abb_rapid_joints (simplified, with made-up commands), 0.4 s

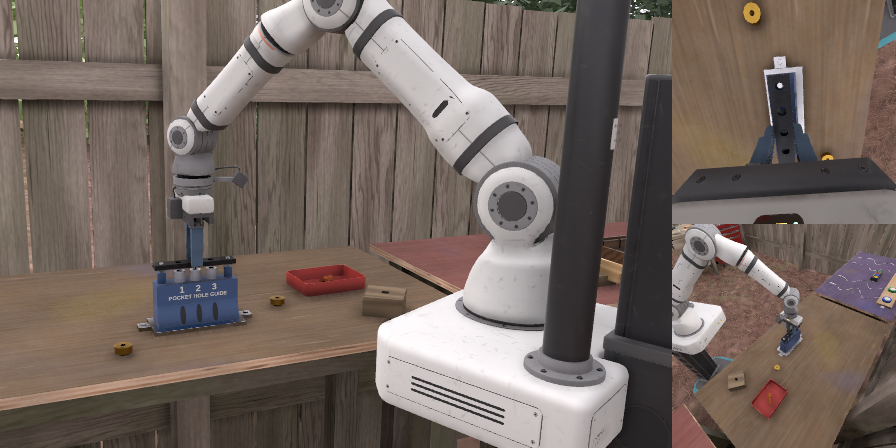R joints -11 42 91 0 47 -55, 641 115 127, 0 0 -100, -91 41 0, 26. Torso joints 554. Base. Camera -349 886 469, 63 -75 -21, -76 -65 3
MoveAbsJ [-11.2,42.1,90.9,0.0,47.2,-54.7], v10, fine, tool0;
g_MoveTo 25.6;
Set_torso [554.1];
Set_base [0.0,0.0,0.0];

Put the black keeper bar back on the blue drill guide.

MoveAbsJ [-11.3,42.6,90.8,0.0,46.9,-54.7], v10, fine, tool0;
g_MoveTo 11.7;
